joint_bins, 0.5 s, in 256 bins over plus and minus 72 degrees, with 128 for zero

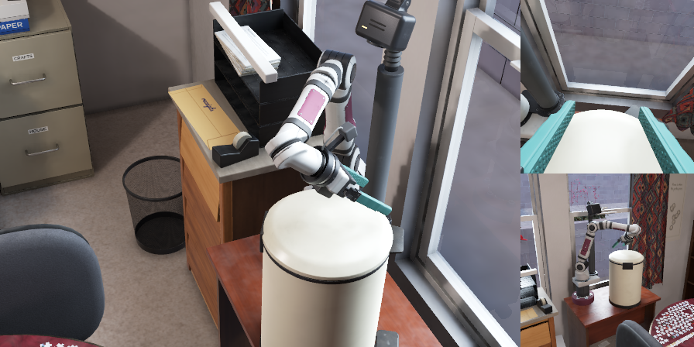R joints -46 13 85 -32 159 -17, 74 270 310, -76 -1 -64, -1 100 0, 80. Camera 696 1220 1224, -30 -73 -61, -93 37 1

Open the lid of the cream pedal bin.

130 115 140 158 95 156 255
